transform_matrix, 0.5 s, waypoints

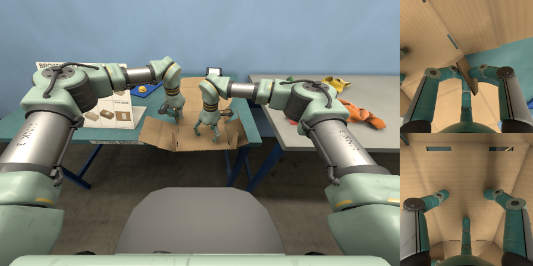R 538 -41 17, -1 0 -100, -89 45 1, 74, tips 0 -45 147, 39 22 147, -39 22 146. L 618 113 56, 14 0 -99, -6 100 0, 2, tips 0 12 132, 6 -3 133, -7 -4 132. Base. Head 0 47. Camera 103 0 490, 68 0 -73, 0 -100 0
right matrix: -0.453 -0.892 -0.008 0.538 -0.892 0.453 0.003 -0.041 0.001 0.008 -1.000 0.017; gripper: 0.074; thumb: 0.000 -0.045 0.147; index: 0.039 0.022 0.147; middle: -0.039 0.022 0.146
left matrix: -0.989 -0.056 0.137 0.618 -0.056 0.998 0.003 0.113 -0.137 -0.005 -0.991 0.056; gripper: 0.002; thumb: 0.000 0.012 0.132; index: 0.006 -0.003 0.133; middle: -0.007 -0.004 0.132
base: 0.000 0.000 0.000
head: 0.002 0.823

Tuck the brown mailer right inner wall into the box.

right matrix: -0.453 -0.891 -0.005 0.538 -0.891 0.453 -0.013 -0.042 0.014 -0.001 -1.000 0.007; gripper: 0.072; index: 0.033 0.021 0.147; middle: -0.043 0.022 0.147
left matrix: -0.989 -0.056 0.137 0.601 -0.056 0.998 0.003 0.113 -0.137 -0.005 -0.991 0.055; gripper: 0.000; thumb: 0.000 0.005 0.128; index: -0.003 0.002 0.126; middle: 0.000 0.000 0.126
